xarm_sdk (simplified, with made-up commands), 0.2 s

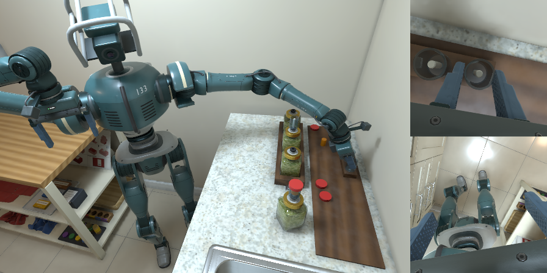R 321 -147 396, 0 0 -100, 0 -100 0, 110. L 447 746 67, 26 39 -88, 84 -55 0, 36. Base. Camera 937 92 761, -77 16 -61, 29 95 -11
right.set_servo_cartesian([320.6, -146.9, 395.6, 180.0, 0.0, 0.0])
right.set_gripper_position(850)
left.set_servo_cartesian([446.7, 745.7, 67.4, 180.0, -27.8, 56.9])
left.set_gripper_position(277)
base.move(0.0, 0.0, 0.0)

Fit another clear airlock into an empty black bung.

left.set_servo_cartesian([446.8, 745.7, 67.3, 180.0, -27.9, 56.9])
left.set_gripper_position(169)
base.move(0.1, -0.1, 0.0)
